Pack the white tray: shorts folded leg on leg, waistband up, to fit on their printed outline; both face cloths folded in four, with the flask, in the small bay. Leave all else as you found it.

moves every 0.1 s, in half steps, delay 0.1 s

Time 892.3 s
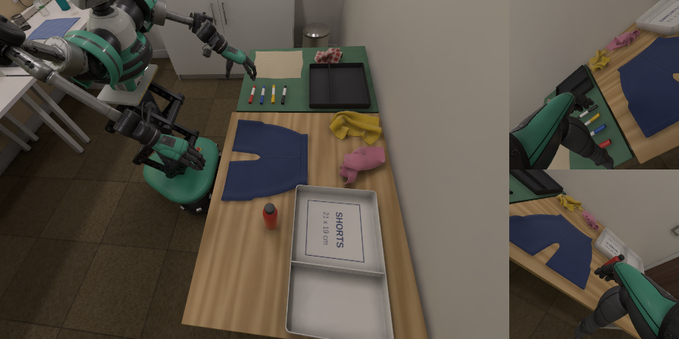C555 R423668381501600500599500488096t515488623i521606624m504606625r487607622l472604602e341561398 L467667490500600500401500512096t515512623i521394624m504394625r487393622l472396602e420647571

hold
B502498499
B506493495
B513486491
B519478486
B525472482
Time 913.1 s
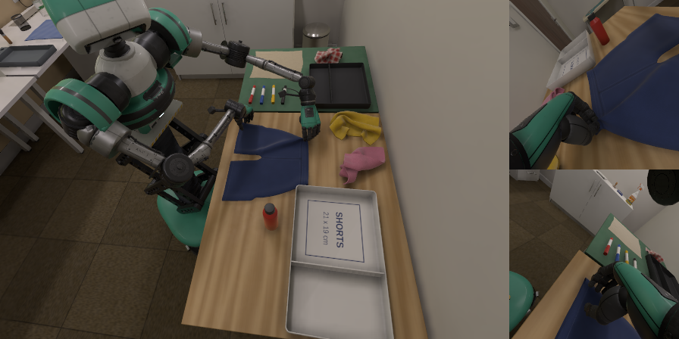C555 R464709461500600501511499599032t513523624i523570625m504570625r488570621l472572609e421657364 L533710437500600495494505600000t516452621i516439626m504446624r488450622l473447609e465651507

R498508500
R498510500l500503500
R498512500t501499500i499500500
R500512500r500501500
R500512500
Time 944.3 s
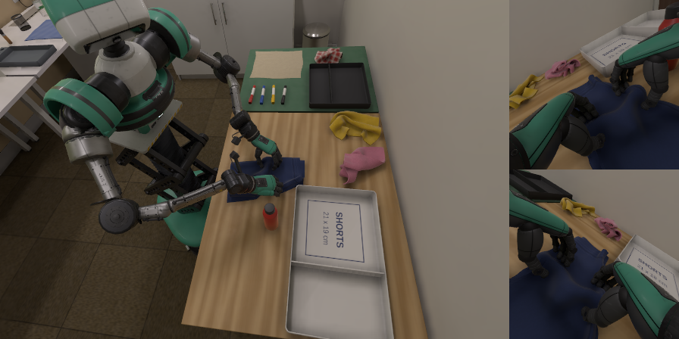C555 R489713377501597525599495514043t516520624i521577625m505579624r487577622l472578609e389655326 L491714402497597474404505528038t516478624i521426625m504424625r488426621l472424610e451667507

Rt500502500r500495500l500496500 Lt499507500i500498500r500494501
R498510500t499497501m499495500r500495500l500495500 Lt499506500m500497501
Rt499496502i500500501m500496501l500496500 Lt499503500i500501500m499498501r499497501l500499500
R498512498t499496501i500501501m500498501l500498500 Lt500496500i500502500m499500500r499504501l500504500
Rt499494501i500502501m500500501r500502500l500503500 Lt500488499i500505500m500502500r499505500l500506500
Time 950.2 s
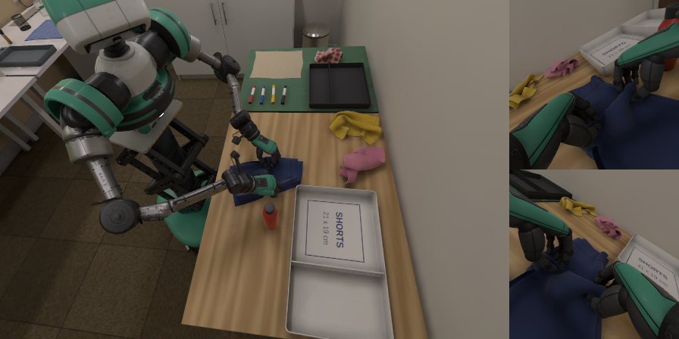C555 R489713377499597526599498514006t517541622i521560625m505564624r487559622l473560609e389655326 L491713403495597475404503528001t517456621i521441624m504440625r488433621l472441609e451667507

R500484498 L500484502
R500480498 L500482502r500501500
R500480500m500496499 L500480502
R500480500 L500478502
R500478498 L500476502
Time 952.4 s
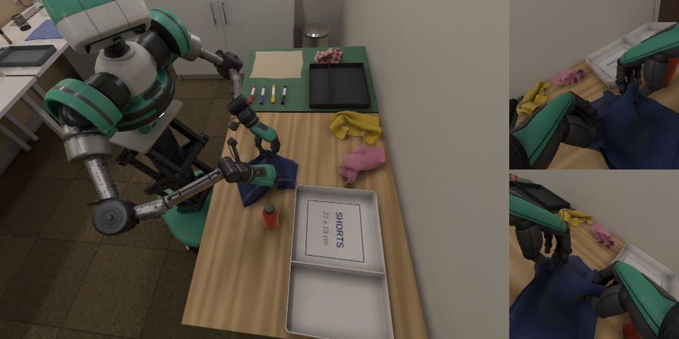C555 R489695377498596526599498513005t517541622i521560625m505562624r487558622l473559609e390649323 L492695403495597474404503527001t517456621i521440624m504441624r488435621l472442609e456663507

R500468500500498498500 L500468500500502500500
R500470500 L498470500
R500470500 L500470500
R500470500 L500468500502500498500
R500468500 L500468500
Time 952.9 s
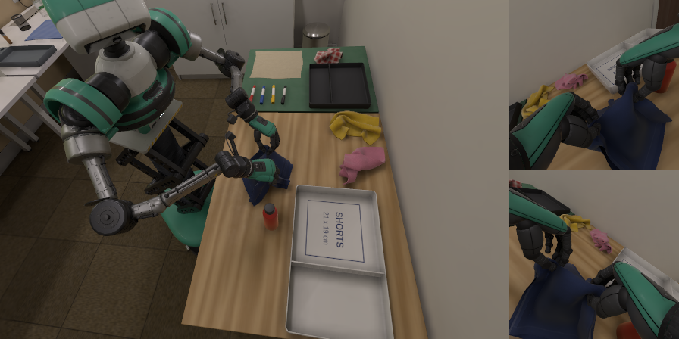C555 R489687377499597526599497514005t517541622i521560625m505562624r487558622l473559609e390647322 L492687403495597474404503528001t517456621i521441624m504441624r488435621l472442609e458661505

R500468500500500498500 L500468500
R502468500r500499500 L500468500
R504468500 L504466500
R506466499 L506466501500500498500
R508466499500500498500 L508468501
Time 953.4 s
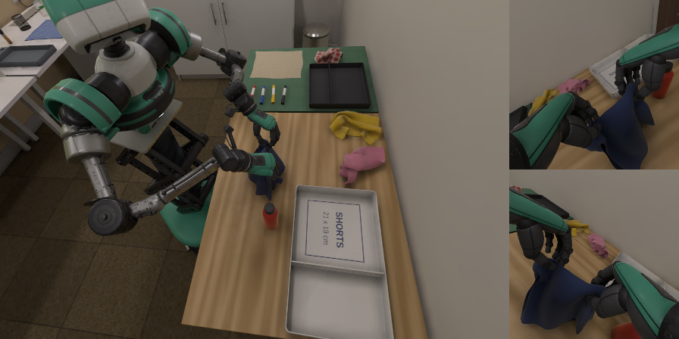C555 R490680377500597526599496514005t517541622i521560625m505562624r487557622l473559609e391645321 L492679403496597475404503528001t517456621i521441624m504441624r488435621l472442609e460659504

R508466499e510484497 L510466501
R510466499 L510466499500498498500
R512466499502502500500 L512466499
R514466498502502498500 L514466498
R516464498 L516466498
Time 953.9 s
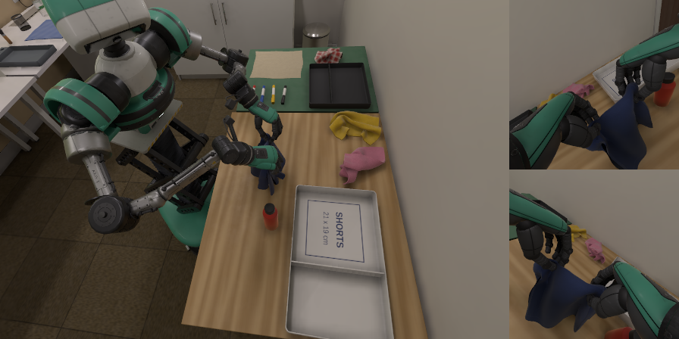C555 R493671377501596527599495513005t517541622i521560625m505562624r487557622l473559609e394642321 L495670402498597474404505527001t517456621i521441624m504441624r488435621l472442609e462657502

R516464498 L516466498498500498500
R516464498500500498500 L516464500e515482494
R518464498 L516464500500500498500
R518464498 L518466500
R510478499 L512478499
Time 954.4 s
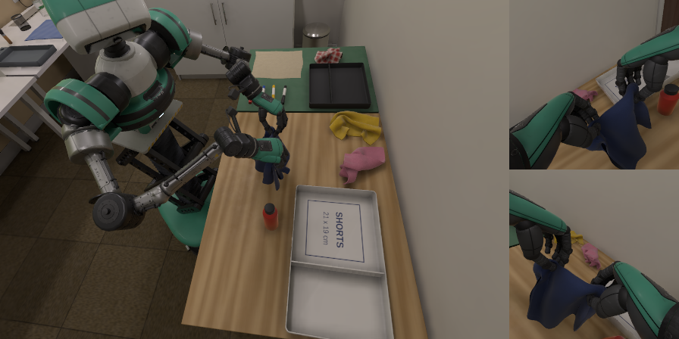C555 R497662376503596527599494513005t517541622i521560625m505562624r487557622l473559609e399639322 L499661402499596474404506527001t517456621i521441624m504441624r488435621l472442609e466653499

R504492500
L498498500
hold
hold
R510498499499500494500 L510498499499500494500
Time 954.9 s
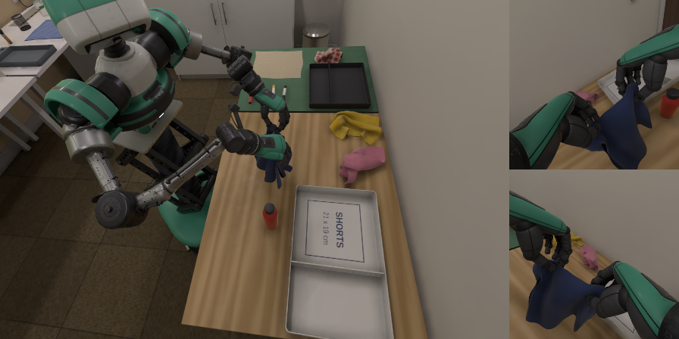C555 R499659376503596527599494513005t517541622i521560625m505562624r487557622l473559609e400638322 L500659402499596474404506527001t517456621i521441624m504441624r488435621l472442609e467652498

R522496495499500488500 L522496497499500488500
R528494497498500486500 L528494497498500486500
R528494497496500486500 L528496497498500486500
R526494497496502486500 L528496499498500486500
R526494497498502486500 L528494499499498488500
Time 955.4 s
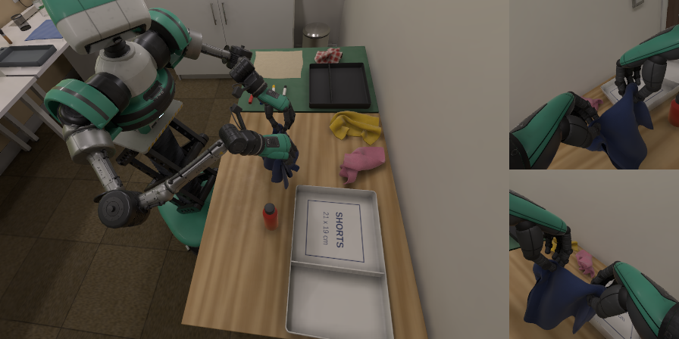C555 R505658375512596525598484513005t517541622i521560625m505562624r487557622l473559609e402639324 L507658401509596473405516527001t517456621i521441624m504441624r488435621l472442609e467651499

R526494497498500486500 L528494497499498488500
R528494497498500486500m500496499 L526496497498500486500
R528494497498500486500 L526496497498502486500
R528494497498500486500 L526496497498500486500
R526494497498500486500 L528494497498500486500
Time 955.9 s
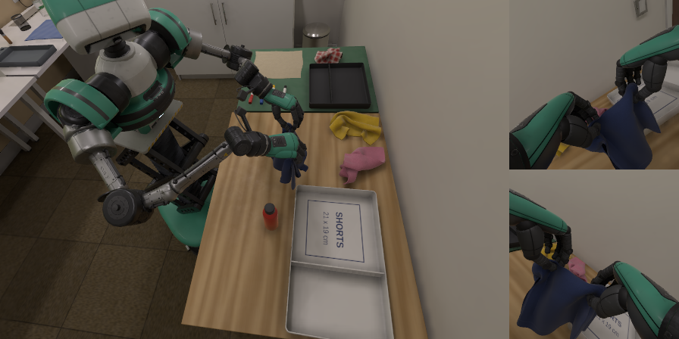C555 R513657374524594523595473513005t517541622i521560625m504562625r487557622l473559609e404640325 L515657400520594472408527527001t517456621i521440624m504441624r488435621l472442609e467651499

R526494497498500486500e506498503 L528494497498500486500
R526494497498500486500 L528494497498500486500
R528494497498500486500 L526496497498500486500
R528494497498498486500 L526496497498500486500
R526494495499498488500 L524496499499500488500e501494506
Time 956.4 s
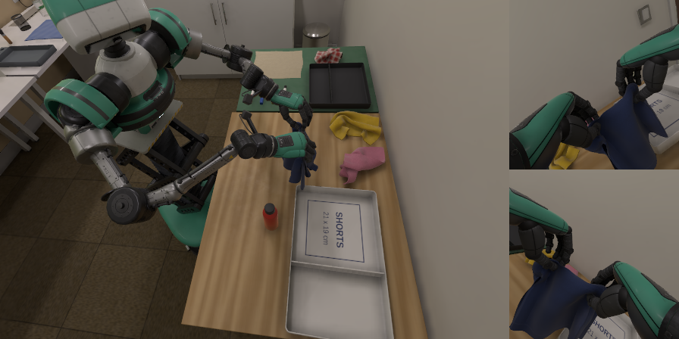C555 R521655373535591522591461514004t517541622i521560625m504562625r487557622l473559609e406641327 L523656399531590471412539527000t517456621i521440624m504441624r488435621l472442609e467651499

R514496498499500492500 L516498498497502492500
R504498500
hold
L498496500
hold
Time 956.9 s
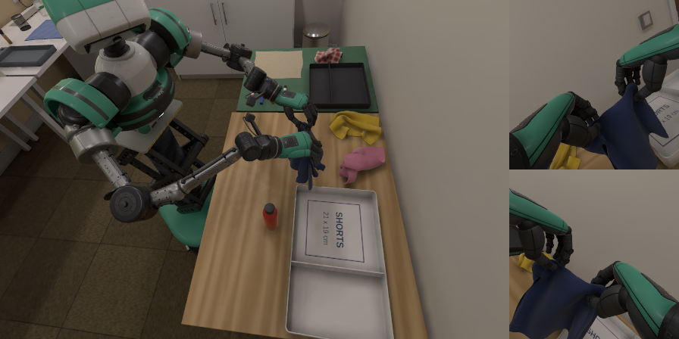C555 R523655373539590521589457515004t517541622i521560625m504562625r487557622l473559609e406641328 L526655398535588469414543527000t517456621i521440624m504441624r488435621l472442609e467651500

hold
B501498501
B504491504
B509480509
B514468514
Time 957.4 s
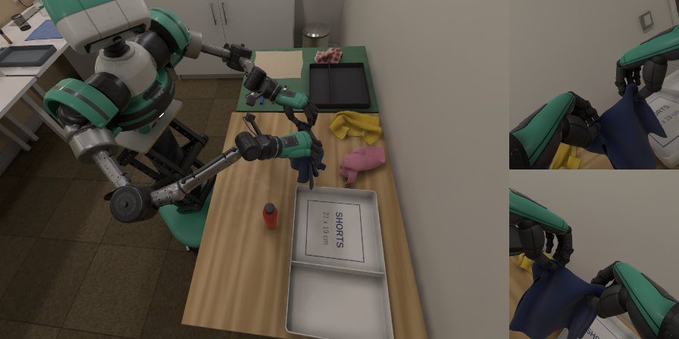C555 R524654372539590521589457516004t517541622i521560625m504562625r487557622l473559609e408641324 L526655398535588469414544526000t517456621i521440624m504441624r488435621l472442609e467650497

B519457519
B522449523
L500500496502498500500 B525444525
B526442526
B526442526
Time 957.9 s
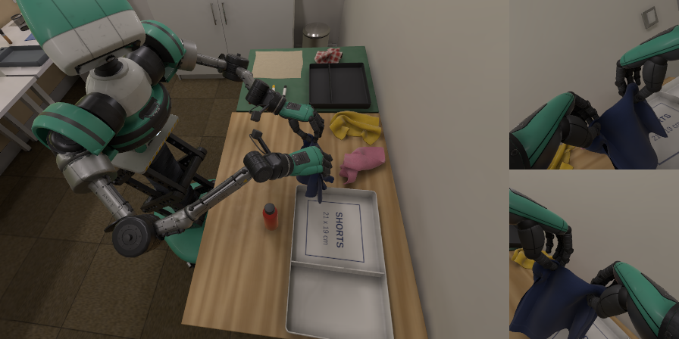C555 R529655357538590524588457521004t517541622i521560625m504562625r487557622l473559609e416641304 L529655383537588472412543520000t517456621i521440624m504441624r488435621l472442609e464651480

B525445525
B522450522
B518458518
B513469514
B508481509
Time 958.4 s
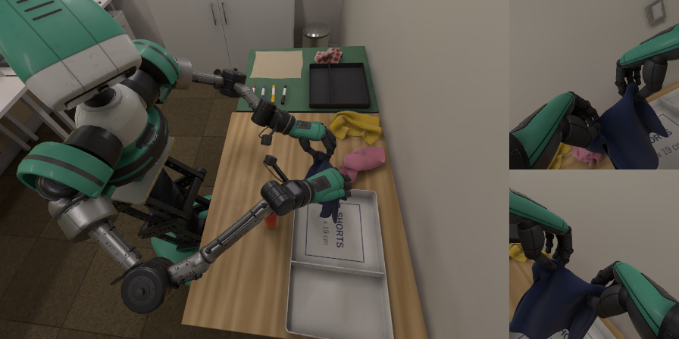C555 R538655339535589528586457529004t517541622i521560625m504562625r487557622l473559609e431641275 L536655365540589476411543512000t517456621i521440624m504441624r488435621l472442609e462650455

hold
hold
hold
hold
hold
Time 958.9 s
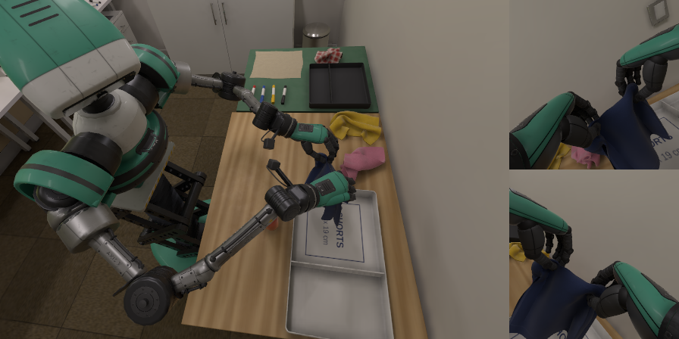C555 R539655339535590528585457530004t517541622i521560625m504562625r487557622l473559609e432641273 L537655365540588476411543510000t517456621i521440624m504441624r488435621l472442609e462650453

hold
hold
hold
hold
hold
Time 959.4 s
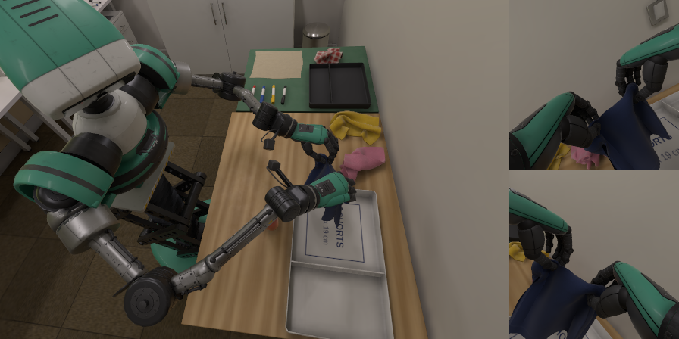C555 R539655338535590528585457530004t517541622i521560625m504562625r487557622l473559609e431641273 L537655364540589476411543511000t517456621i521440624m504441624r488435621l472442609e462650453

hold
hold
hold
hold
hold
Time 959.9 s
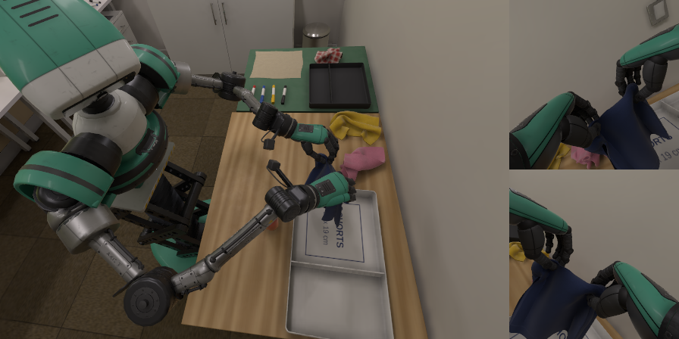C555 R539655338535589528585457530004t517541622i521560625m504562625r487557622l473559609e431641273 L537655364540589476411543511000t517456621i521440624m504441624r488435621l472442609e462651453

hold
hold
hold
hold
hold
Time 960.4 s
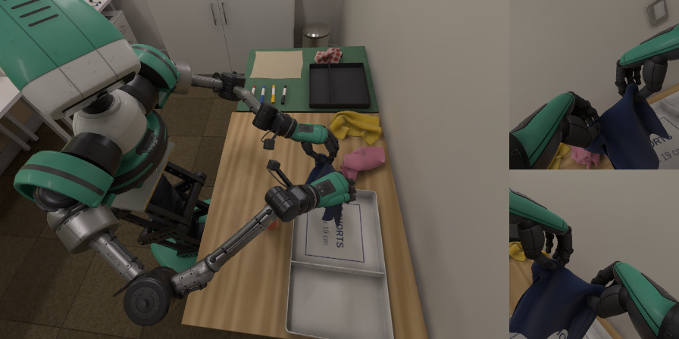C555 R539655338535589528585457530004t517541622i521560625m504562625r487557622l473559609e431641273 L537655364540589476411543511000t517456621i521440624m504441624r488435621l472442609e462651453

hold
hold
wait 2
R515500488500504496500 L519500488500504496500
R529500474501506492500 L537500473501506492500
R537502469501508492500 L545502469501508490500
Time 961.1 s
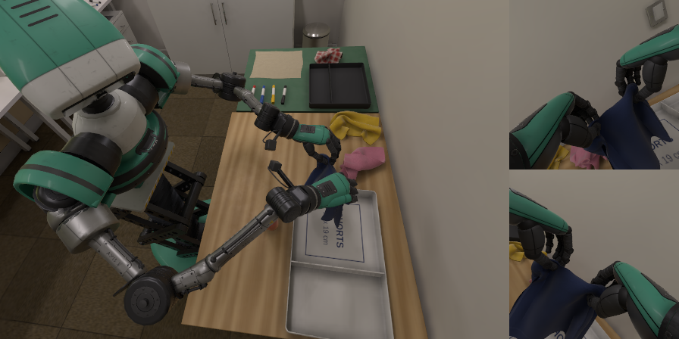C555 R542655336538588527585455528004t517541622i521560625m504562625r487557622l473559609e432641274 L540655361542587476412546513000t517456621i521440624m504441624r488435621l472442609e463650451

R539502469501508492500 L545504469501508490500
R537502471501508490500 L543504473499508490500
R533502474499508490500 L543502475499508490500
R533504476499508490500 L541504475499508492500
R533504476501508492500 L541506475499508492500
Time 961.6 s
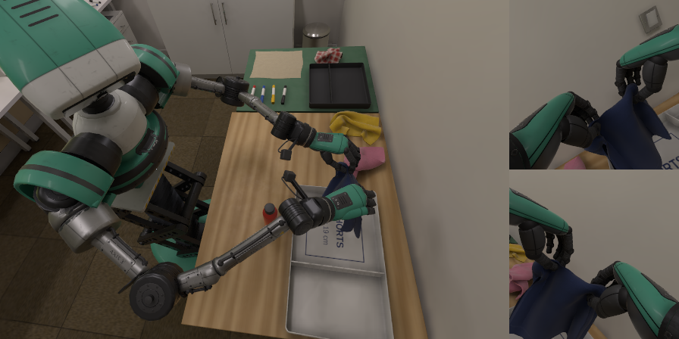C555 R551656329546586524583449523004t517542622i521560625m504562625r487557622l473559609e433642276 L551656355546584473416552518000t517456621i521440624m504441624r488435621l472442609e465650445

R534506478501506492500 L541508475499508492500
R534506480499506492500 L540508479499508492500e510490479
R534508480499508492500 L540510479499508492500e510488479
R532510482499508492500 L542512481499508490500
R534516480499510492500 L542516481499508492500
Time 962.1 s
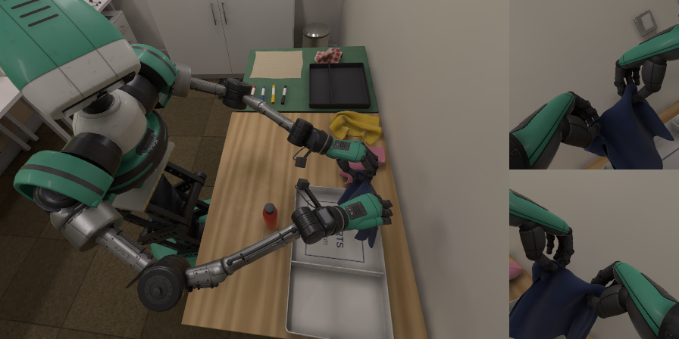C555 R561658323553582521581444517004t517542622i521560625m504562625r487557622l473559609e436642280 L562659348550581469422557524000t517456621i521440624m504441624r488435621l472442609e468648438

R536518482499510492500 L544518479499508492500
R534522484499508492500 L542522481497508492500
R530522484499506494500 L536524484497508494500
R523524487499506494500 L529524489499506494500
R517522492 L521522491499504494500
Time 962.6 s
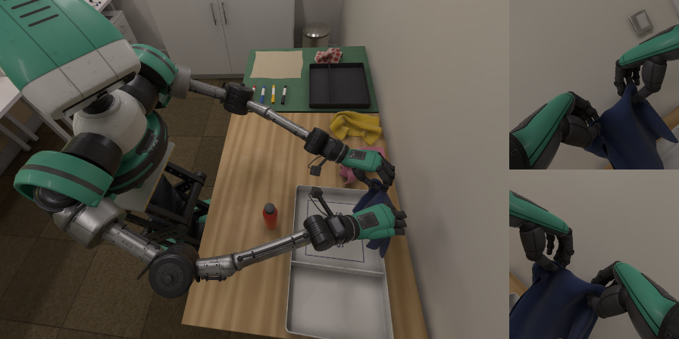C555 R570663318559579517578439512004t517542622i521560625m504562625r487557622l473559609e440643286 L573664343552578465427562529000t517456621i521440624m504441624r488435621l472442609e470646429

R511522495498502496500 L515522494
R510520497498502496500 L510520497500500496500
R508524497500502496500 L508522497500498496500
R506524497500500496500 L506524499500498496500
R504522500 L506522497500500496500
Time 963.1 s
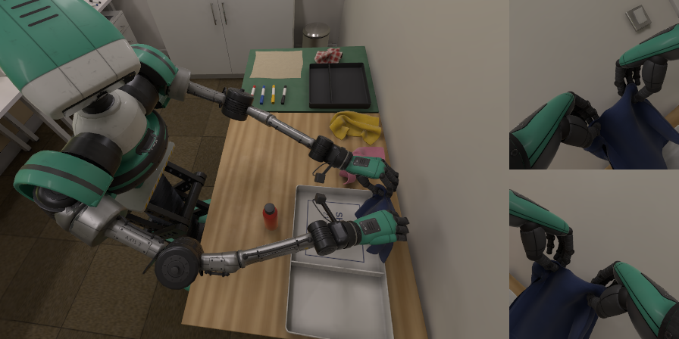C555 R573670317562577515576437511004t517542622i521560625m504562625r487557622l473559609e442643290 L577670342554576464429564529000t517456621i521440624m504441624r488435621l472442609e469646423

R504522500500500498500 L504522500
R502522500 L502524500500500498500
R502522498500500498500 L500522502
R500514498 L500514500
hold
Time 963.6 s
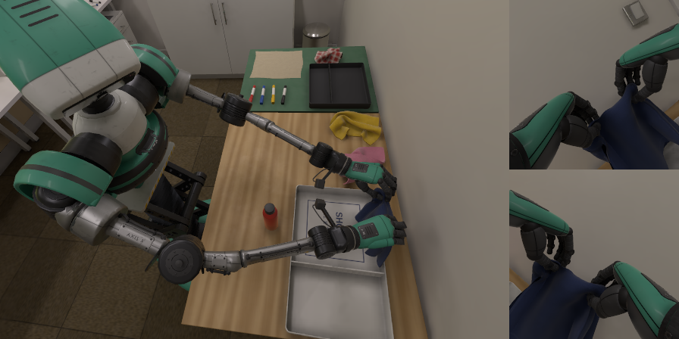C555 R574676317563576515575435512004t517542622i521560625m504562625r487557622l473559609e443642292 L577677342555575464430566529000t517456621i521440624m504441624r488435621l472442609e467649419

hold
hold
hold
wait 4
R492502503 L494500503
R486504504 L486502504498500498500
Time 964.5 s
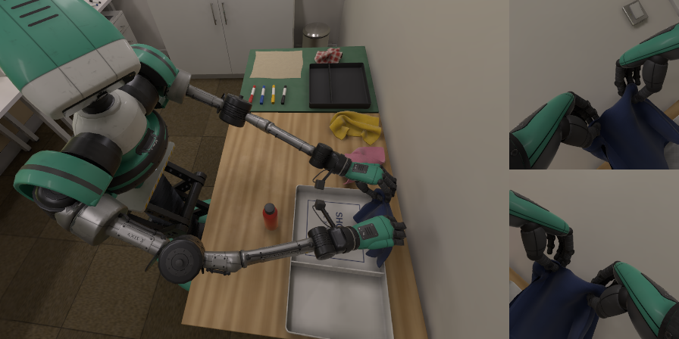C555 R573676317563576515575435512004t517542622i521560625m504562625r487557622l473559609e443643292 L577677342555575464430566529000t517456621i521440624m504441624r488435621l472442609e467649418

R484506502 L482504502
R484504502 L482504502
R484504502 L484504504
R482504502 L482504504
R482504502 L480506502
